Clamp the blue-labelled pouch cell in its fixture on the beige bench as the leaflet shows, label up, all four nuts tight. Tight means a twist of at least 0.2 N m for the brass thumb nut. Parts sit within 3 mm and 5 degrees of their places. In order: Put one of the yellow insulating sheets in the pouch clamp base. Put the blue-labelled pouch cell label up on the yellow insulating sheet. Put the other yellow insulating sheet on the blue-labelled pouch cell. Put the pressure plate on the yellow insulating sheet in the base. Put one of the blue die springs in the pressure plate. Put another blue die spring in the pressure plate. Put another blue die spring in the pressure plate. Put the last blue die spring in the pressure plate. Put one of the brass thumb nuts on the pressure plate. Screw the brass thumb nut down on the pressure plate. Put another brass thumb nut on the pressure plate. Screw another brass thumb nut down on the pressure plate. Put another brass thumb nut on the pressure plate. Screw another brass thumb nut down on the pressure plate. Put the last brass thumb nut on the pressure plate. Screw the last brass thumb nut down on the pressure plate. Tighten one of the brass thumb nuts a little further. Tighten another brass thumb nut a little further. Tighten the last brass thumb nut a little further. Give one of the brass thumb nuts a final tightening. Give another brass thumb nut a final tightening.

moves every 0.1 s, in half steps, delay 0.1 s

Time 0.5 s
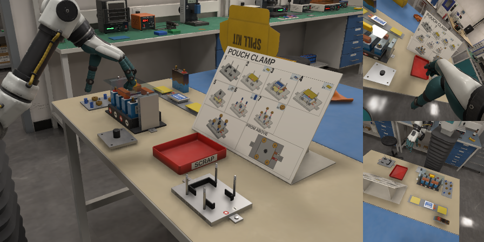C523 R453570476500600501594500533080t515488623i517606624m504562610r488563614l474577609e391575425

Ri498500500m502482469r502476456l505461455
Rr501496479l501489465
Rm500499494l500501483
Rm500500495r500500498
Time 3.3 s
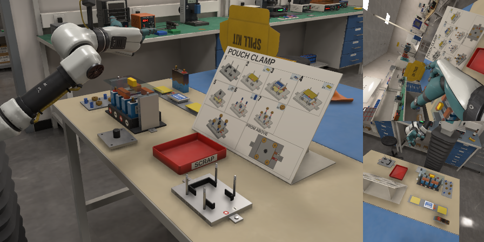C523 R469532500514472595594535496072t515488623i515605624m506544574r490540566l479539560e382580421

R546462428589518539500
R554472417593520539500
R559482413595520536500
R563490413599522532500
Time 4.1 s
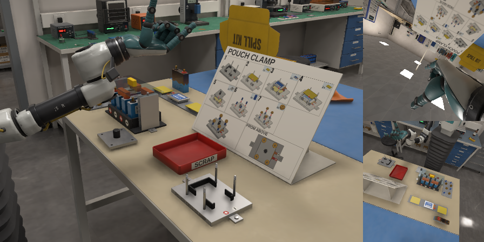C523 R498526462561422485575550544072t515488623i515605624m506544574r490540566l479539560e383580438

R543532440606524525500
R531542437606522524500
R521548442604520522500
R516552453600518520500
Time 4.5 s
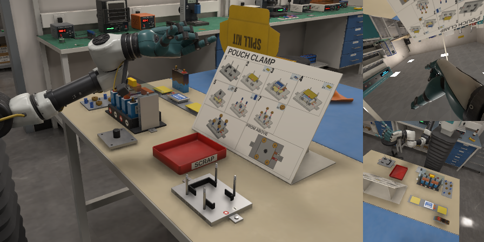C523 R507537446564468430577520561072t515488623i515605624m506544574r490540566l479539560e388576448

R514552469592516519500
R509548485584514519500
R506546500580512520500
R503542514574510520500
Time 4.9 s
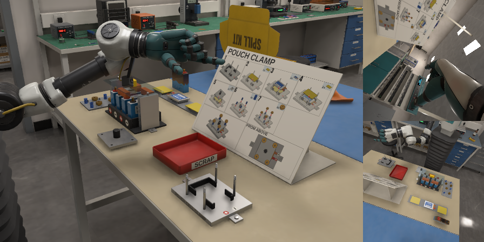C523 R509552441556527422582493556072t515488623i515605624m506544574r490540566l479539560e394572451

R500540524568508521500
R495536533562506523500
R491532539558506523500
R489526543554506524500
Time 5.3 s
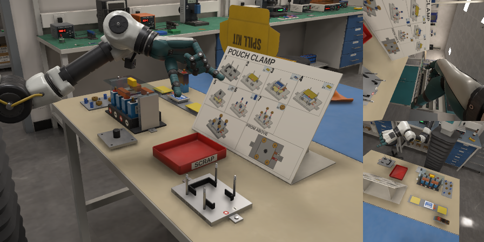C523 R508562448544569442587482546072t515488623i515605624m506544574r490540566l479539560e398568453

R488526547550504526500
R486520547544504525500
R482518548540504525500
R480514548536502525500
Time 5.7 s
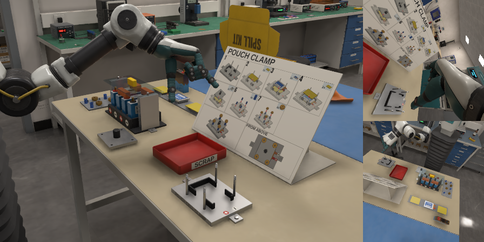C523 R505569459527591468592485537072t515488623i515605624m506544574r490540566l479539560e402565454

R479510544532500523500
R479506542528502522500
R481506536524502520500
R482504532520500518500
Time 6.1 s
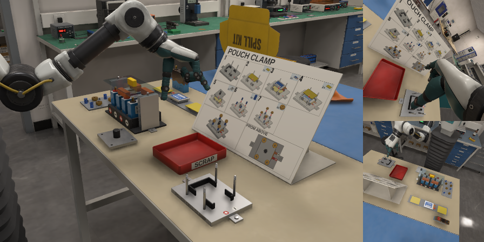C523 R501572469511599488594493533072t515488623i515605624m506544574r490540566l479539560e404563455

R484500527515500515500
R486498523513500513500
R487498519511500509500
R491498511506500505500
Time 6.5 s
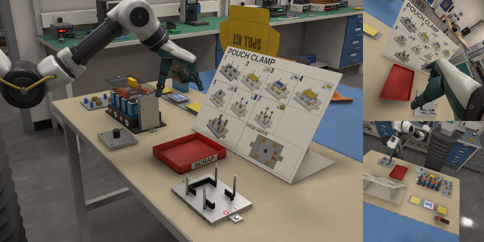C523 R498573474502600499594499533072t515488623i515605624m506544574r490540566l479539560e406561455

R493498507502500504500
hold
hold
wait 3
R496492502
